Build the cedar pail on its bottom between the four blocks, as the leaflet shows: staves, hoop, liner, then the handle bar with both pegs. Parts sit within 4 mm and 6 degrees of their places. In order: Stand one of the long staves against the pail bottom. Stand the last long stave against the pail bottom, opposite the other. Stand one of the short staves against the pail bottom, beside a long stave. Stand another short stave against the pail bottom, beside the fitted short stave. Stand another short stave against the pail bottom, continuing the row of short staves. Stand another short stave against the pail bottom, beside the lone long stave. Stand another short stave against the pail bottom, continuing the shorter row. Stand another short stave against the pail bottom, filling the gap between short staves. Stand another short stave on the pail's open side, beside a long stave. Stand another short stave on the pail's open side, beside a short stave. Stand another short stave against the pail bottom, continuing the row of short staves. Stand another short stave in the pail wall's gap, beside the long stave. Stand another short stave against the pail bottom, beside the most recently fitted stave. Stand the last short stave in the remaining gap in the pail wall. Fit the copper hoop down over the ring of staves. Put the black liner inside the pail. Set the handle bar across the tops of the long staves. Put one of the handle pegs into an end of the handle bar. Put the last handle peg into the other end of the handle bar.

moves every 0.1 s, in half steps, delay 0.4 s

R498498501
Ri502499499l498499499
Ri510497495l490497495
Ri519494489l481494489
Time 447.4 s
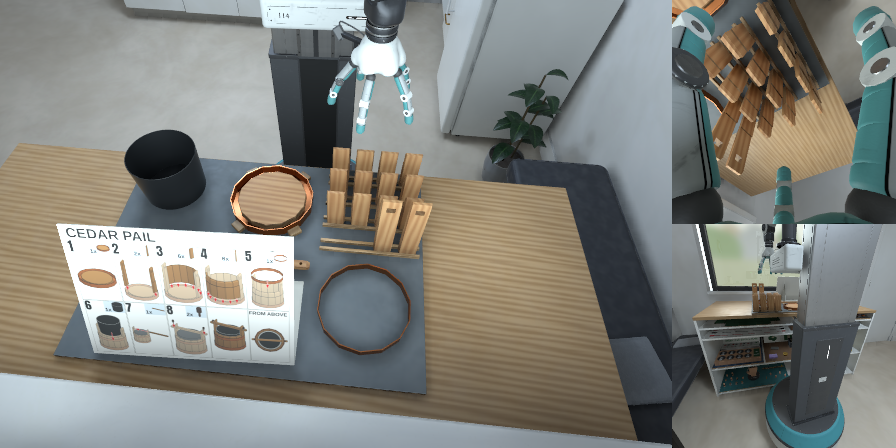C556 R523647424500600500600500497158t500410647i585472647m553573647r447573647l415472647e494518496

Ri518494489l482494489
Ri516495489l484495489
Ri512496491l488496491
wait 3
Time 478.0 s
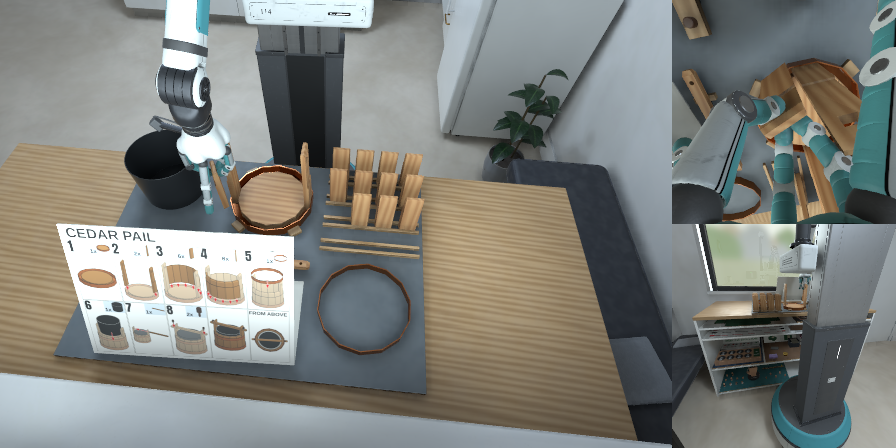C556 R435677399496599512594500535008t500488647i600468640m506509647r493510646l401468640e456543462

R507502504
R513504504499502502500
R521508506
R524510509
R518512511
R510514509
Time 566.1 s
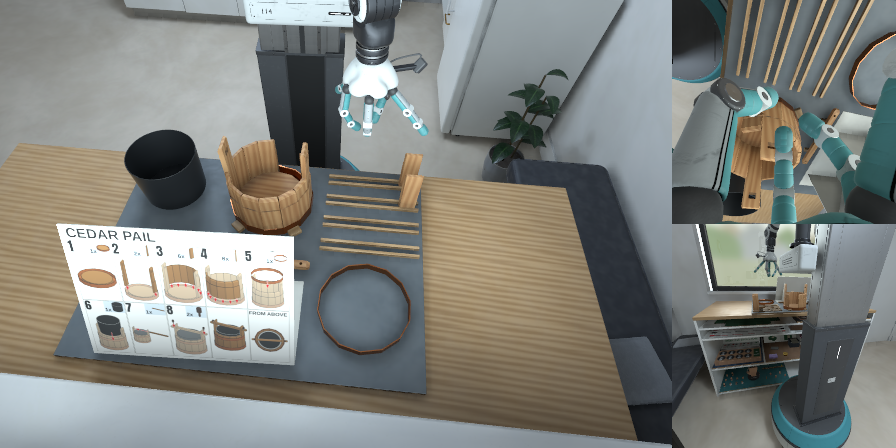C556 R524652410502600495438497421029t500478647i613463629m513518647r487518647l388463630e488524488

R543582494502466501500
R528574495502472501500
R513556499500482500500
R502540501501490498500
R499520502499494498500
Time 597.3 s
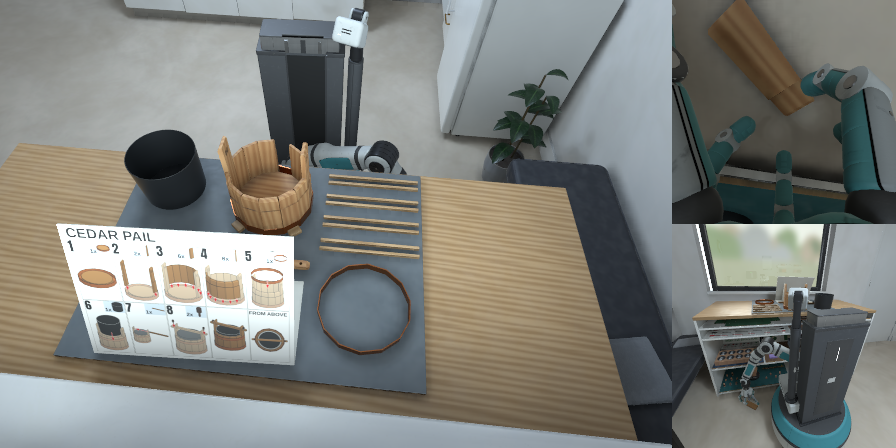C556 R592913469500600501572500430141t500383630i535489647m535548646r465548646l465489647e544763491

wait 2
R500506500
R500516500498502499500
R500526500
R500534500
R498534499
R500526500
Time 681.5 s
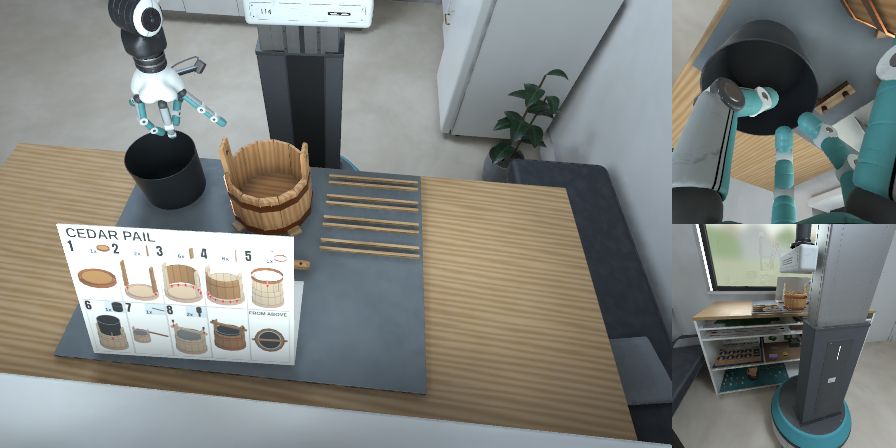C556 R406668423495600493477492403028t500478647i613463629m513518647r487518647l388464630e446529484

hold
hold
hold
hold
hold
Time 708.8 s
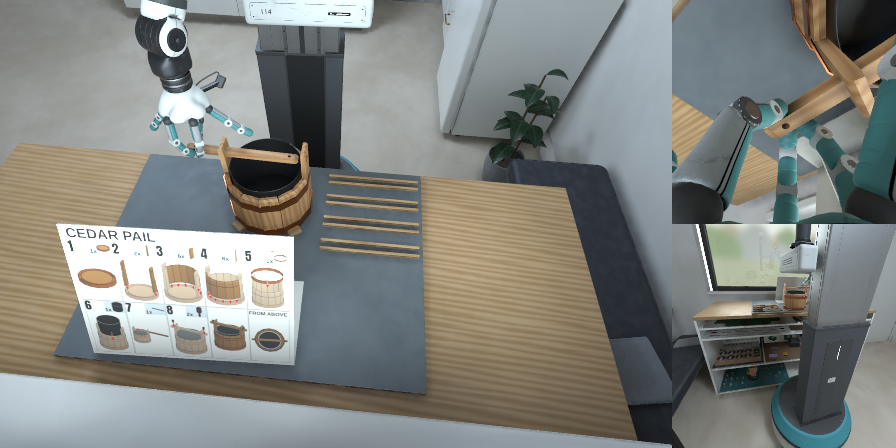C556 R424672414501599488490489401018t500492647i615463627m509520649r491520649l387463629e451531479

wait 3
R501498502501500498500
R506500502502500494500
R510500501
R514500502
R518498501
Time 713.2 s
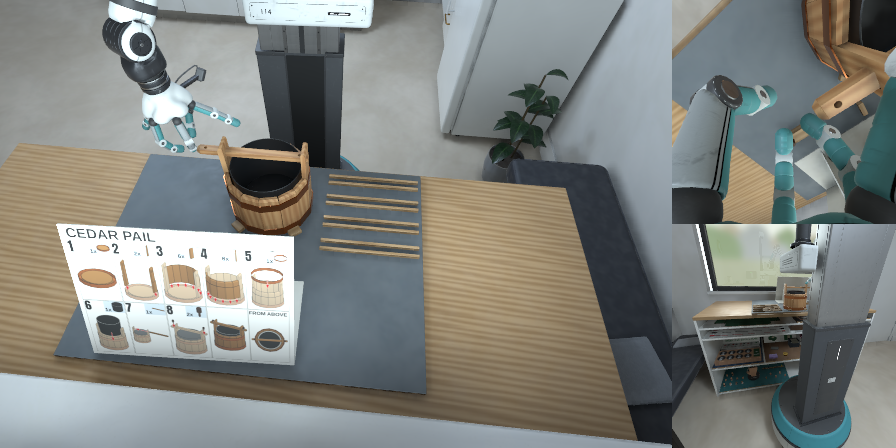C556 R418673418514599499491500400033t500476646i613463629m514520646r485520646l387463629e444534477

R516498500
R516500500
R512500501
R506498502
hold
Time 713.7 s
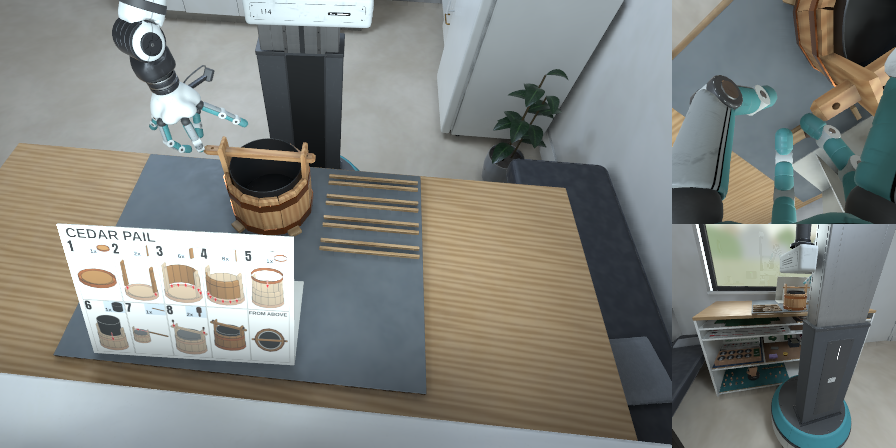C556 R423673418514599499491500400033t500476646i613463629m514520646r485520646l387463629e446533477

hold
R497494503t500501500m499499500
R493488504m500499500r501499500
R489482503t500507497i498501502m496495498r504495498l502501502
R486474498501502498500t500501500i500500501m500499500r500499500l500500501
R481468486501506498500r500499500
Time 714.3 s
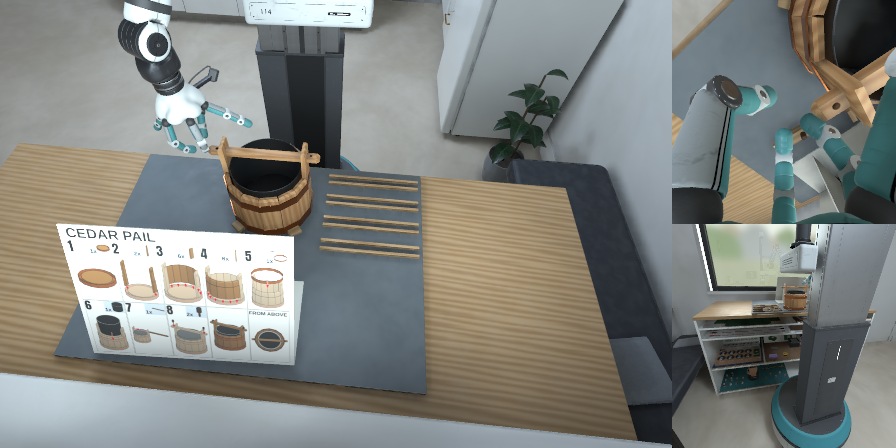C556 R425673418514599499491500400033t500476646i613463629m514520646r485520646l387463629e447533477

R473468470501510498500t500508497i497501502m496494497r504494497l503501502
R464472450501512496500t500500501i500501500m500500501r500501501l501500500
R456478436501514496500t500502499i501500499m498498499r501499499l499500499
R446490420503516497500t500507496i501500499m495494497r504494497l499500499
R440506410503518497500t500498501i504498496m501502501r500501501l496499496
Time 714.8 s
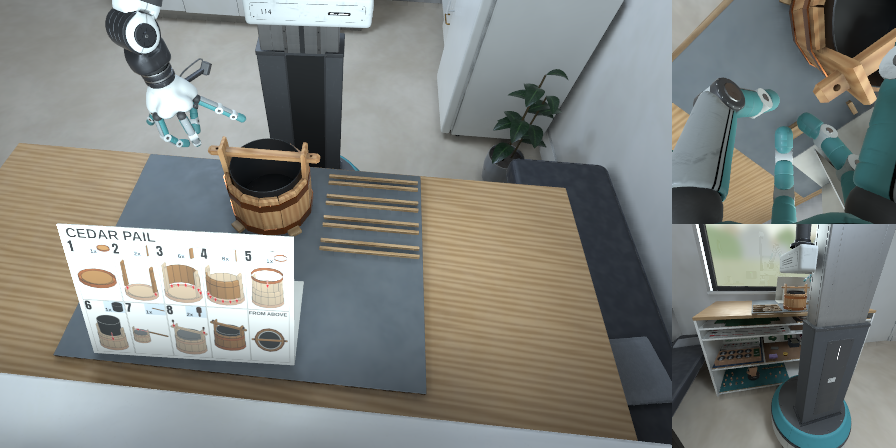C556 R421667416514599499489500401027t500479646i613463629m513517646r487518646l387463629e447532479

R439526412501516496500r499502502
R441546421501514496500i504499496l494498494
R449568438501512498500i504499497l494498494
R462586452498512499500
R474600468498510499500l496499496
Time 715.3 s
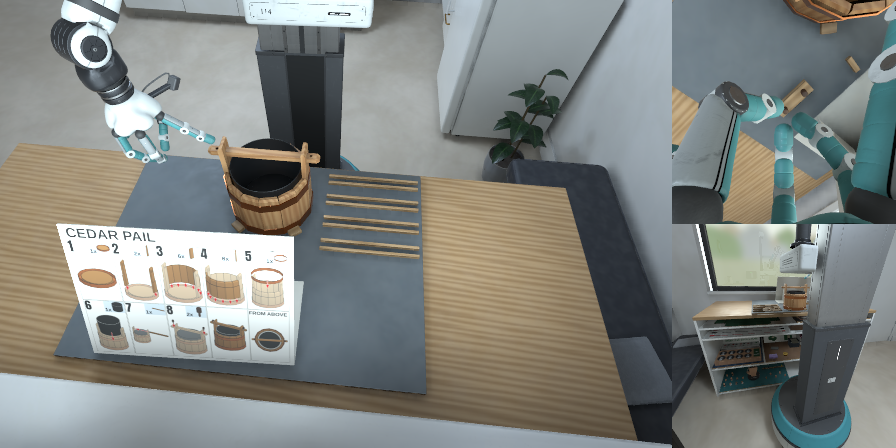C556 R410663399517598499477503403015t500486643i609465633m509512644r490513644l392465634e440543469

R485606481498508499500i501499499
R492598492498506499500
R499580498500504500500
R501558502
R501540502
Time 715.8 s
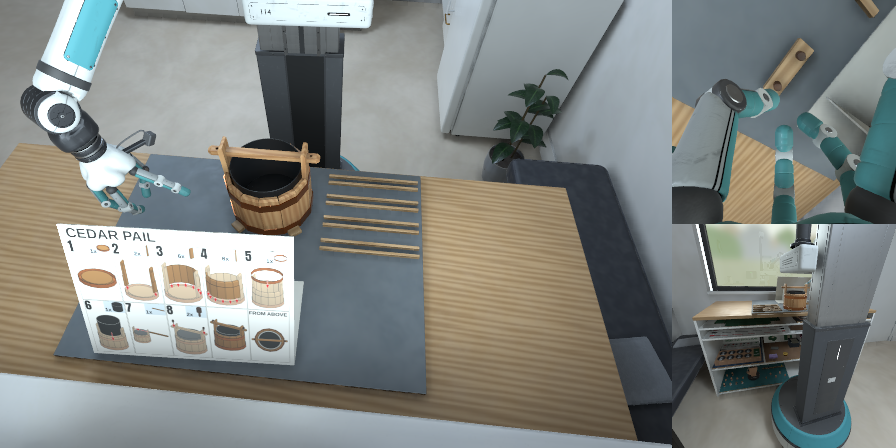C556 R396684380521598499464506407025t500479646i613464629m512517646r488517646l390464632e430569455

R501520502498502501500
hold
hold
hold
hold
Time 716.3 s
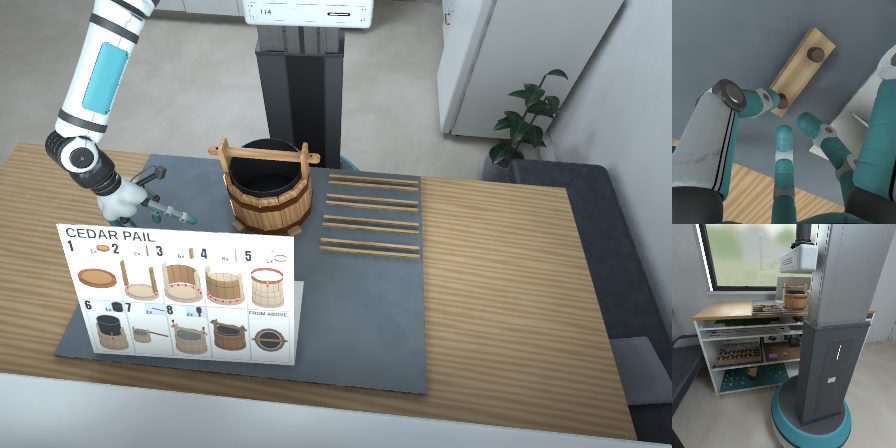C556 R395703378521598499462507408025t500479646i613463629m512517646r488517646l390465632e427585451

R502496501
hold
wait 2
R503510503t500503500m498498500r501498500l497499497
R503522503t500505500m497496500r502496500
R503528503
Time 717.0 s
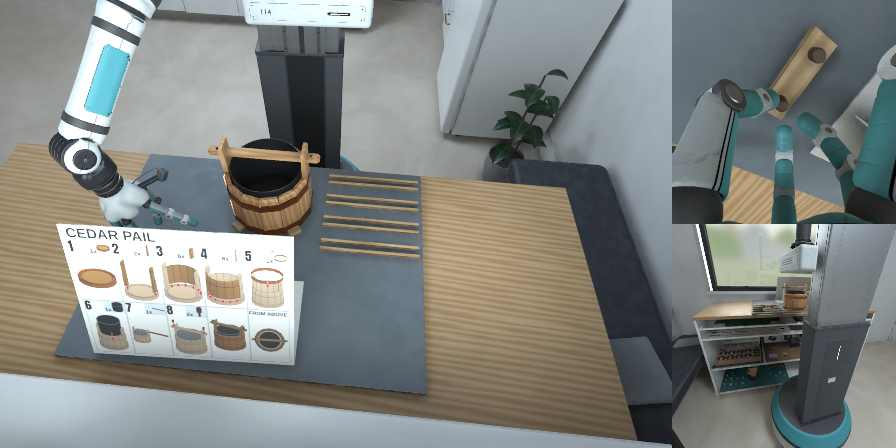C556 R395705378521598498461506408025t500479646i613463629m512517646r488517646l390465632e427585451

R501526502t500505500m497496500r503496500
R502514501500500500500t500505500m497496500r503496500
Rt500505500m497496500r503496500
Rt500503500m497496500r501499500
Rt500503498m498498498r501498499
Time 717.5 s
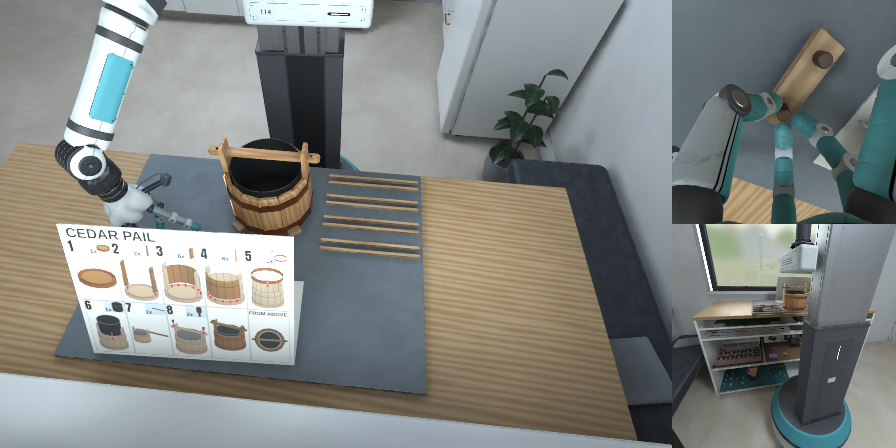C556 R395710379521598498461506408017t500484646i613463629m510514647r490514646l391465632e426588450

R501500502t500508495i498501502m496494495r504495496l499499499
Rt500512492i494502505m494491493r507491494l502500502
Rt500513492i493503506m493490493r507491493l505501504
R501496502t500512493i494502505l507502505
R501490502i494502505l506502505
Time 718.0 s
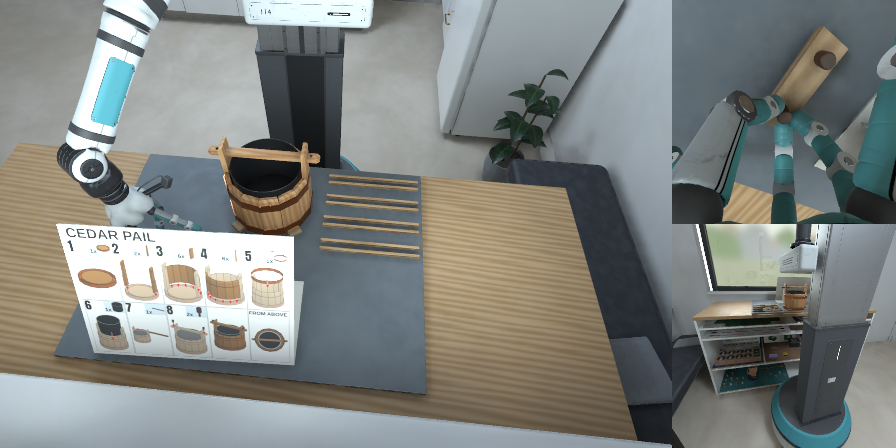C556 R395711378521598498461506408011t500487647i613463629m508511647r492511647l391465632e426590450

R501482502i494502505r506491494l506502504
R501466502i494502504l506502504
R501450502i494502504l504502503
R501428502l505502503
R501410502i495502503
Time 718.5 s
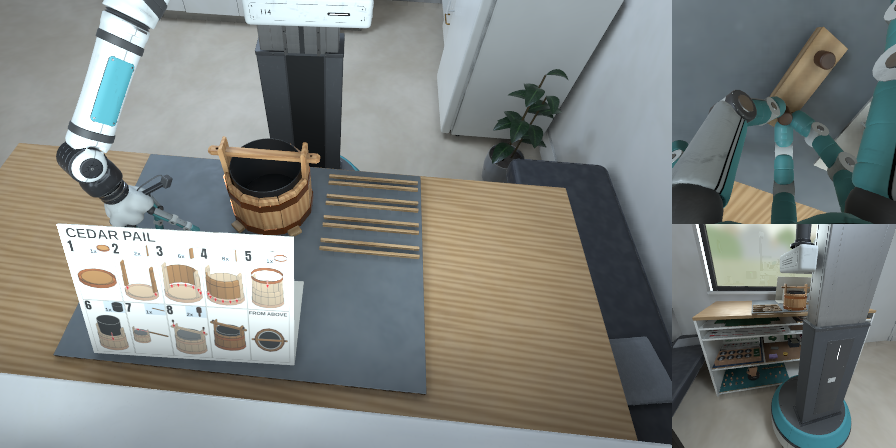C556 R395711378521598498461506408009t500488646i605466636m508511646r492510646l397466637e426590450

R505396504l502501501
R512388510i496501502l502501501
R522388519i497501502l502501501
R532394528
R547408540i497501501l503501501
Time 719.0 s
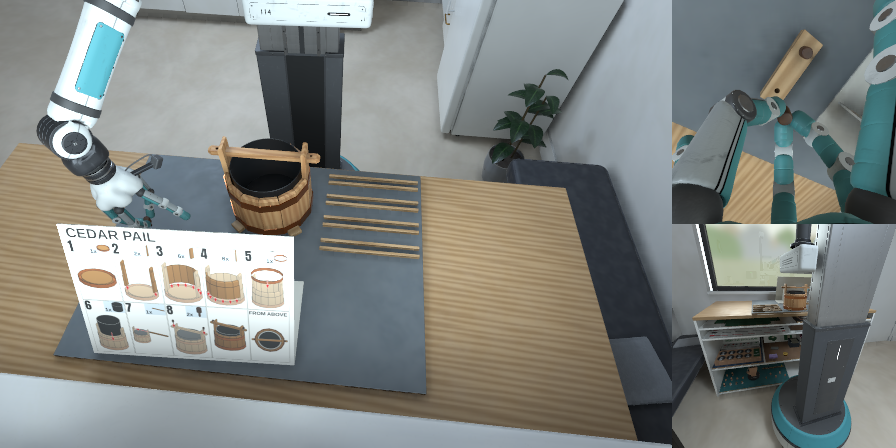C556 R395692379521598498461506408009t500488646i596469642m508511646r492510646l405469643e428577453

R561424550i499500500r507492494
R574446562
R584466569i498501501l502500501
R587484574
R586498572
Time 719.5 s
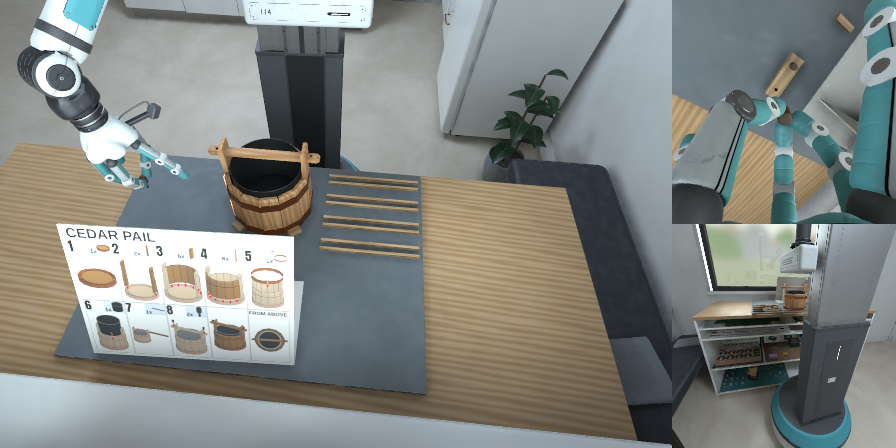C556 R402666384520598497461506408009t500488646i592470644m508511646r492510646l407470644e435553462

R574506562
R560508552
R543510539
R528508527
R513504514
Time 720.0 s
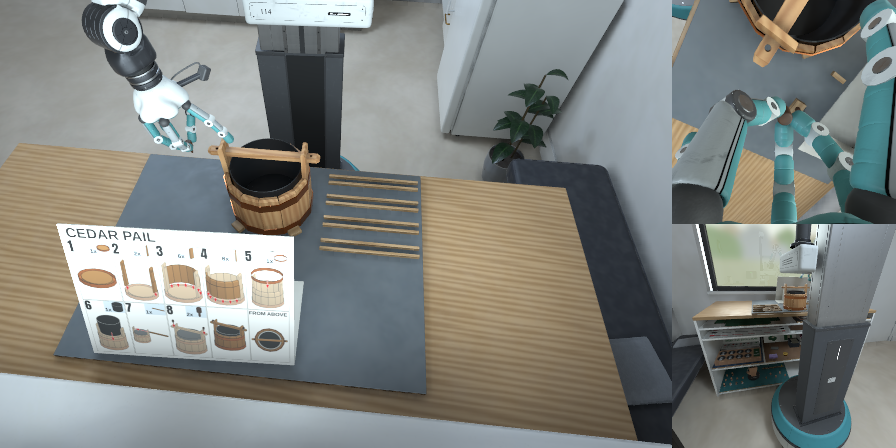C556 R427659405520598497461506408009t500488646i590471645m508511646r492510646l410471645e448534476

R503500505
hold
hold
hold
hold
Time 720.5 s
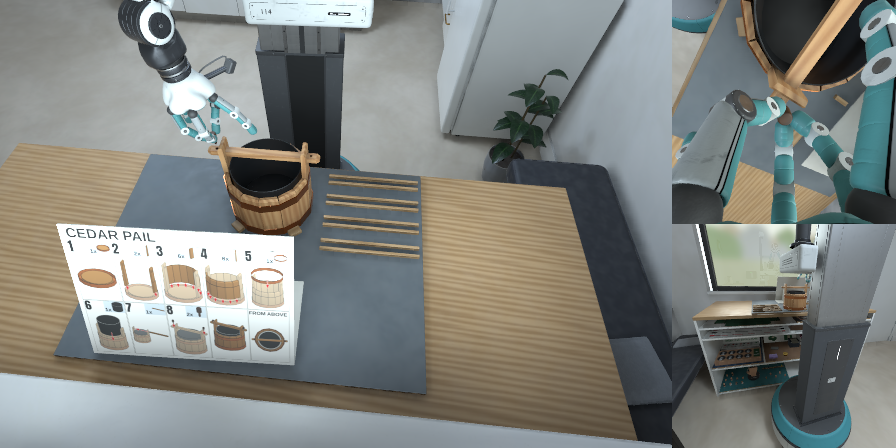C556 R435661412521598498461506408009t500488646i589471645m508511646r492510646l411471645e453529481

hold
R498500501
hold
R499498502
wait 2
R499504504498500499500
R499510504496500501500
R499510504
R501510502
R501510502
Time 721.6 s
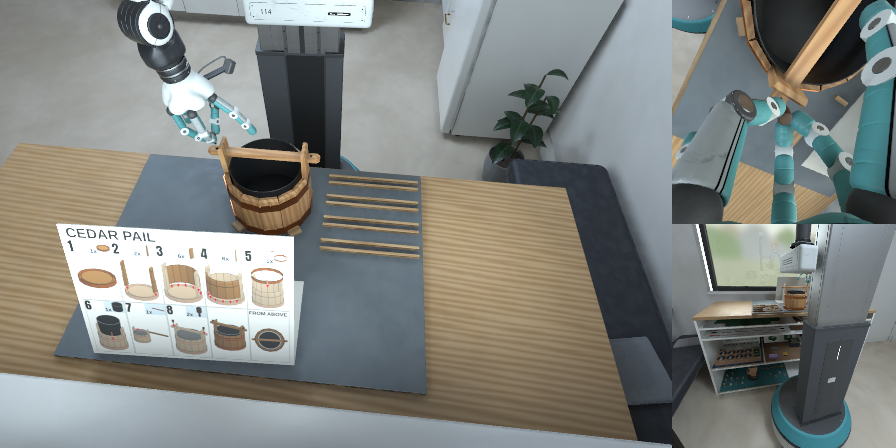C556 R435661412521598498461506408009t500488646i589471645m508511646r492510646l411471645e453529480

R499510502
R499510502
R499508502
R499504502
hold
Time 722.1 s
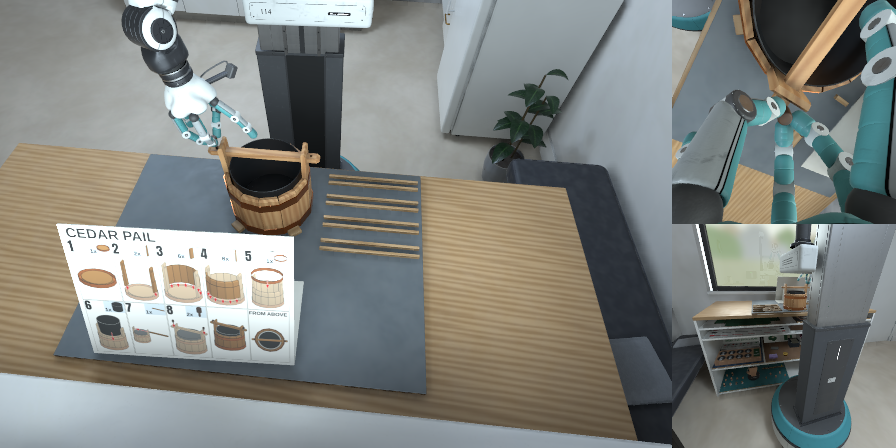C556 R435664412520598496461505408009t500488646i589471645m508511646r492510646l411471645e452530479

hold
Rt500508495m494493495r505493496
Rt500503499m498498499r502498499
Rt500499500m501500500r500501500
Rm501501500
Rt500499499r500501499
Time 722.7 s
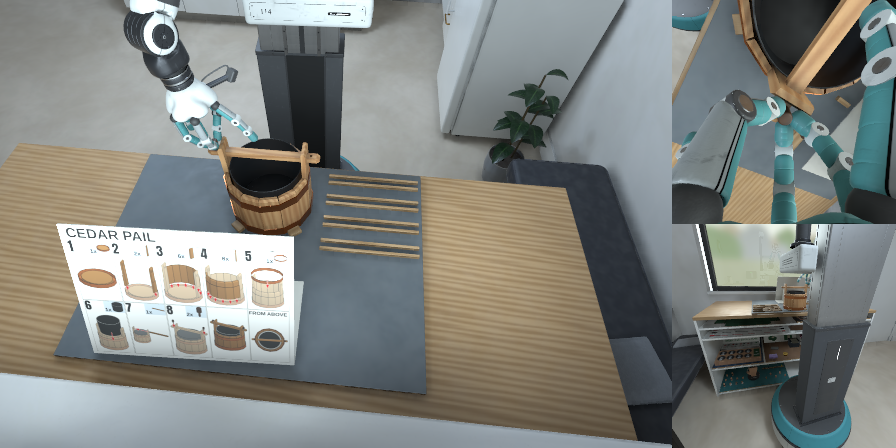C556 R435666412520598496461505408009t500488646i589471645m508511646r492510646l411471645e452531478

Rm500501499r499501499
Rt500497500m501502500r498502500
Rt500493500i508497496m503505500r496505500l492498496
Rt500492500i513496492l487496492
Rt500494501i517494489r498503501l482494488
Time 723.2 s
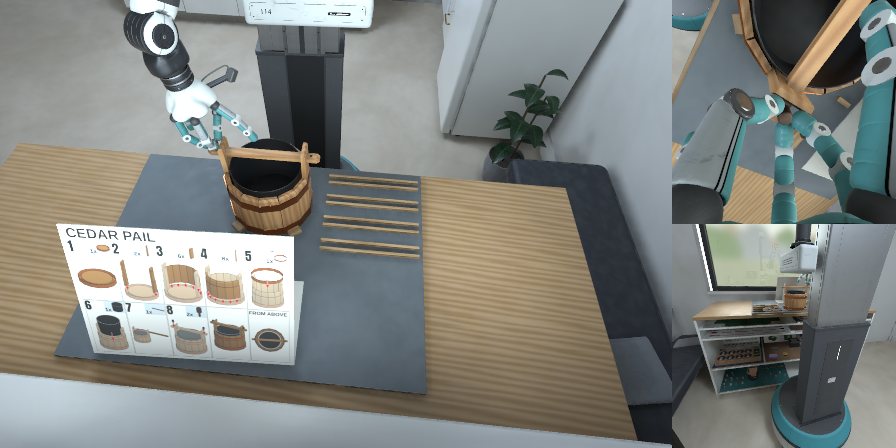C556 R435666412520598496461505408012t500487646i589471645m509512647r492512646l411471645e452531478

Ri515495489l487496491
R500490500499496502500t500498501i511496491l490497492
R495480495498492506500l494498495
R486476482499486510500t500501500i503499497l495498496
R478474469500480515500i502499498
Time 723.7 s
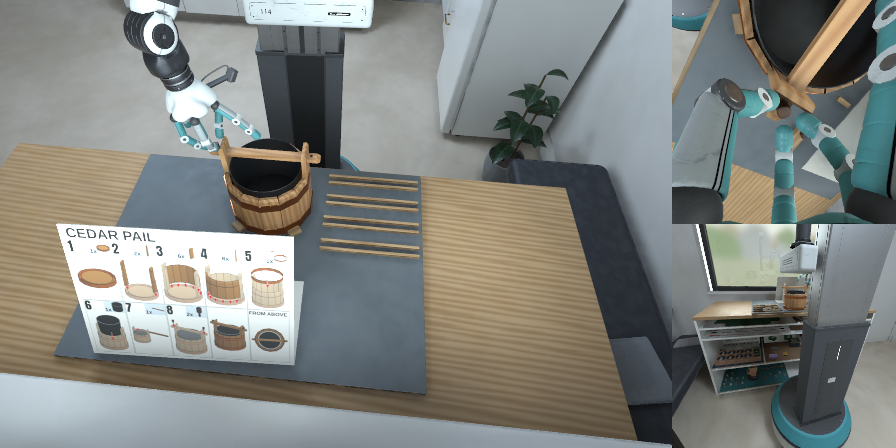C556 R435666412520598496461505408025t500479646i601467639m511517646r488516646l399467639e452531478

R466474451499474518500
R454478433500468521500i501500499
R447496423502466523500
R442516417502468523500
R447540423503470519500
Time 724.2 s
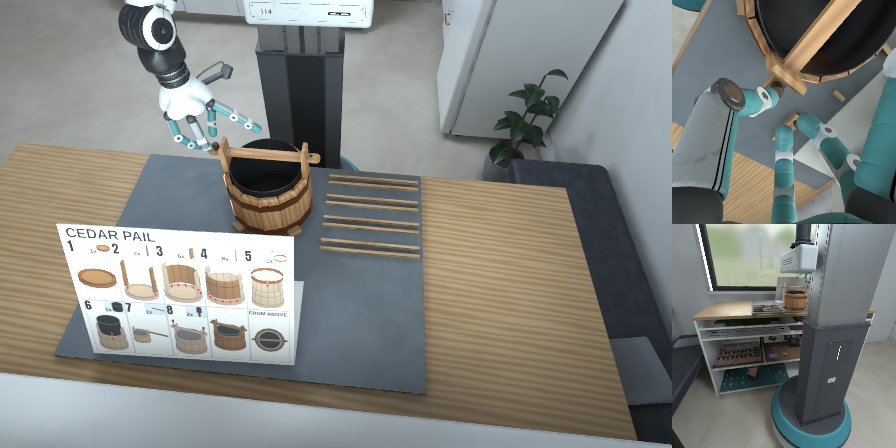C556 R432661408514599497470502404026t500478647i612464630m512517647r488517647l387463629e453530478

R454560435503474518500
R464580450503478518500
R475596464502480515500
R485606479501484511500
R492608492502488509500
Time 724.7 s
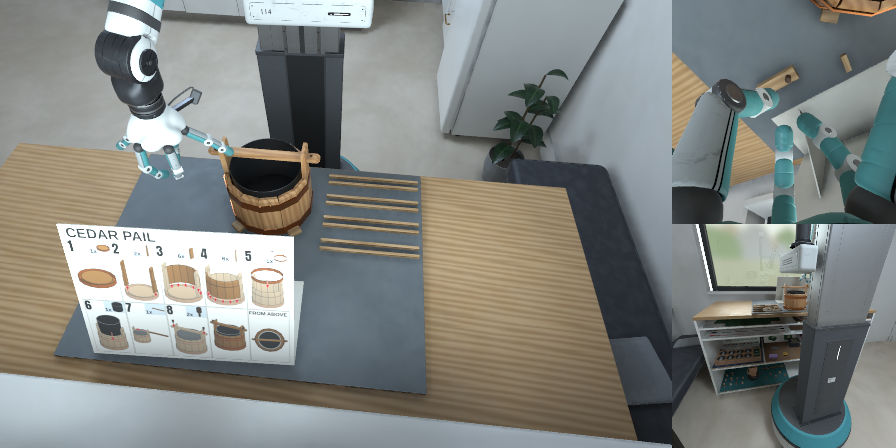C556 R417663387494600501501501400026t500479647i613464629m512517647r488517647l388463630e450542464

R499598498500492506500
R502580501499494504500
R501558502499496504500
R501538504
R499518502499498502500
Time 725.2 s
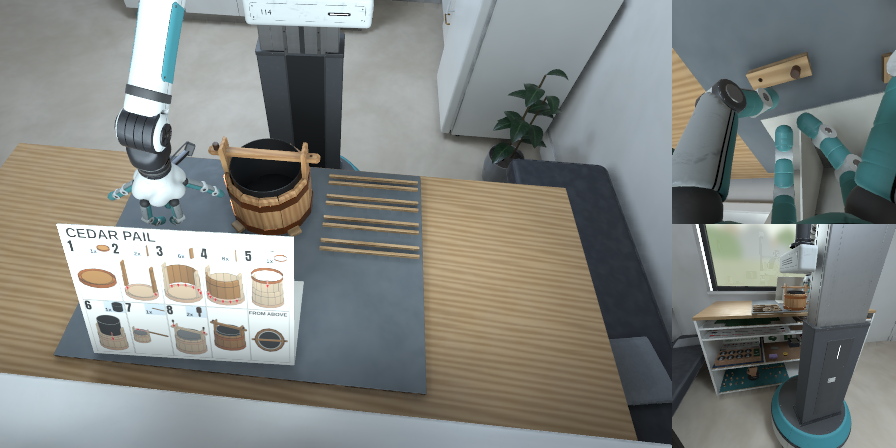C556 R411690377482598502518506402026t500479647i613464629m512517647r488517647l388463630e447563450

hold
R501498502
hold
hold
hold
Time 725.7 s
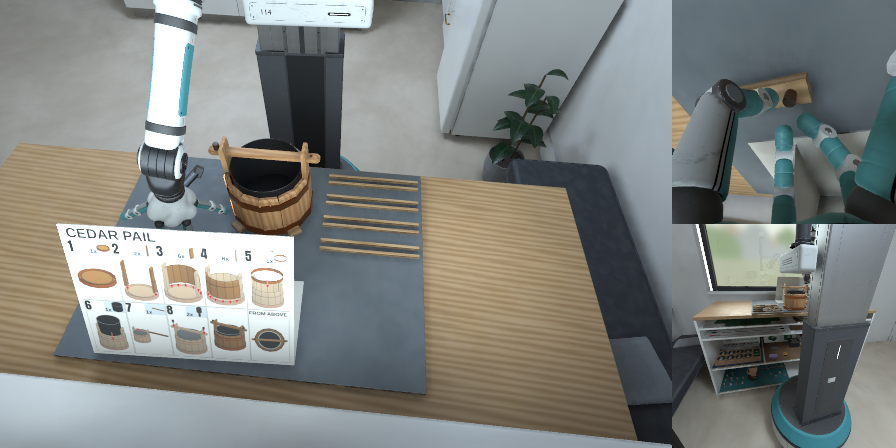C556 R410705377479598502521507402026t500479647i613464629m512517647r488517647l388463630e447572446

R499510502t500504500m498497500r502497500
R499524502t500505500m498496500r503496500
R499530502501500498500t500505500m497496500r503496500
R499526502t500505500m497495500r503495500
R499514502t500505500m497496500r503495500
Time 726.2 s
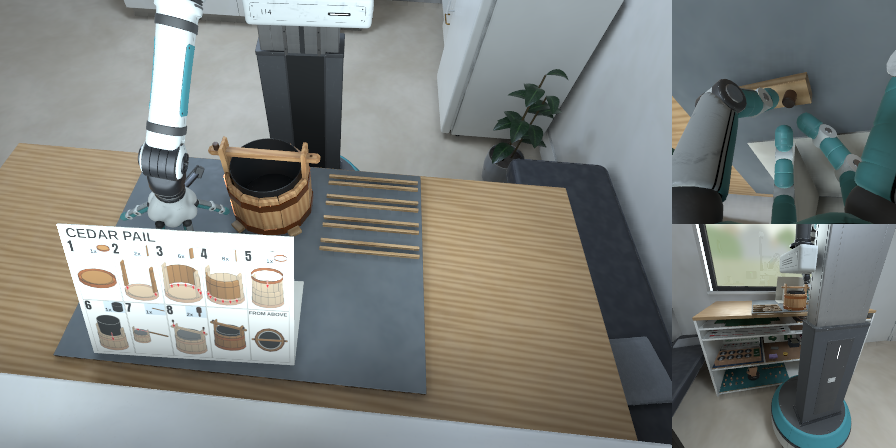C556 R411705377479598502521506402026t500479647i613464629m512517647r488517647l388463630e447572446

Rt500505500m497495500r503495500
Rt500501499m501500500
Rt500506497i499500501m498497498r503496497
Rt500511494i496501504m495493495r506493494l503501502
Rt500514491i494502505m493490493r508490491l506502505
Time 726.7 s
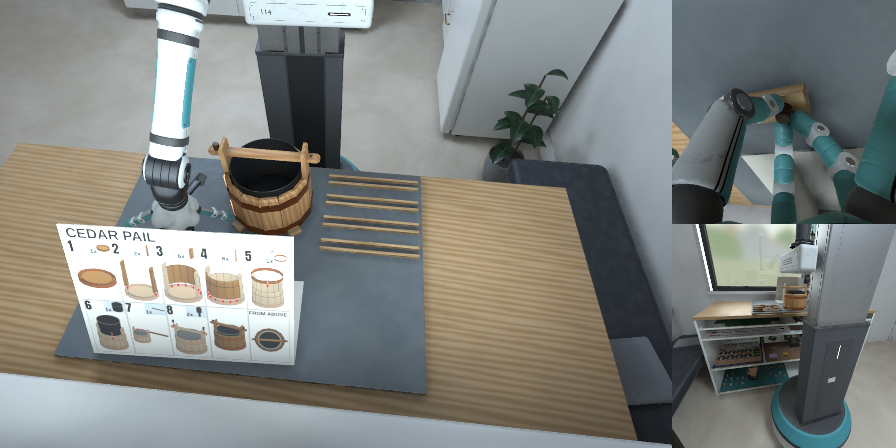C556 R411711377480598502521507402011t500486647i613464629m508511647r492511647l388463630e446577444

Rt500513492i494502505r507490492l508503506
R499498502i494502505r507490493l505502504
R499490502t500512493i494502505m494491494l502501502
R499480502i494502504
R499462502i494502504l500500499
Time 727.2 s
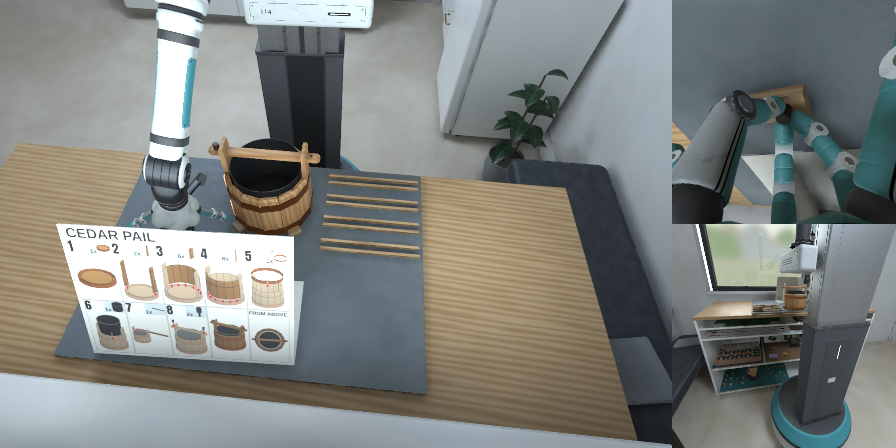C556 R411711377480598502521507402009t500488647i610464632m507510646r493510647l393465634e446577444

R499444502t500508495i494502504m496494496r505493495l501500500
R499422502i493502504l502501501
R499404502i493502504l506502503
R500386500t500509495i494502503m495494496l506502504
R501376502t500511494i495502503m494493495r506492495l506502503
